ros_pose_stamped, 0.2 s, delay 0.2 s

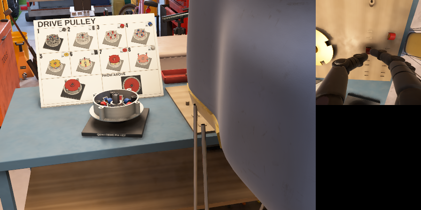R 541 -99 51, 0 -1 -100, -100 7 0, 51, tips 0 -12 177, 15 13 178, -15 109 169. Camera -428 410 534, 87 -26 -42, -30 -95 -2
pose: {position: {x: 0.5413, y: -0.0990, z: 0.0507}, orientation: {x: 0.680, y: -0.733, z: 0.004, w: 0.006}}
gripper: {position: 0.0506}
thumb: {thumb_x: 0.0000, thumb_y: -0.0122, thumb_z: 0.1768}
index: {index_x: 0.0152, index_y: 0.0126, index_z: 0.1781}
middle: {middle_x: -0.0152, middle_y: 0.1091, middle_z: 0.1685}

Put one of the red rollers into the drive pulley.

pose: {position: {x: 0.5414, y: -0.0994, z: 0.0466}, orientation: {x: 0.680, y: -0.733, z: 0.003, w: 0.006}}
gripper: {position: 0.0505}
thumb: {thumb_x: 0.0000, thumb_y: -0.0127, thumb_z: 0.1773}
index: {index_x: 0.0152, index_y: 0.0130, index_z: 0.1782}
middle: {middle_x: -0.0152, middle_y: 0.1091, middle_z: 0.1686}
